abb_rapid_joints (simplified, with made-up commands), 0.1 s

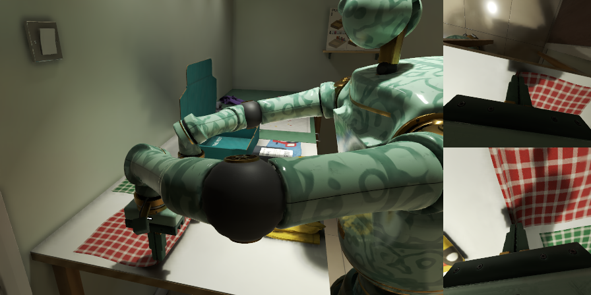R joints 88 16 -78 84 113 -118 24, 549 -49 818, 1 -1 -100, 99 -14 1, 2. L joints 107 30 -106 84 -112 91 109, 581 161 818, -1 0 -100, 99 -15 -1, 1. Torso joints 210. Base. Camera 384 658 1266, 11 -92 -37, -99 -12 0
T_ROB_R: MoveAbsJ [88.2,15.5,-78.4,84.3,112.8,-118.2,24.0], v10, fine, tool0;
T_ROB_R: g_MoveTo 1.7;
T_ROB_L: MoveAbsJ [107.3,29.5,-106.0,84.3,-112.0,90.6,108.5], v10, fine, tool0;
T_ROB_L: g_MoveTo 1.5;
Set_torso [210.0];
Set_base [0.0,0.0,0.0];

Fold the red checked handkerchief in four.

T_ROB_R: MoveAbsJ [89.1,16.8,-80.0,90.1,115.1,-118.5,29.1], v300, fine, tool0;
T_ROB_R: g_MoveTo 0.0;
T_ROB_L: MoveAbsJ [108.5,32.8,-106.0,91.7,-113.1,91.2,112.3], v300, fine, tool0;
T_ROB_L: g_MoveTo 0.0;
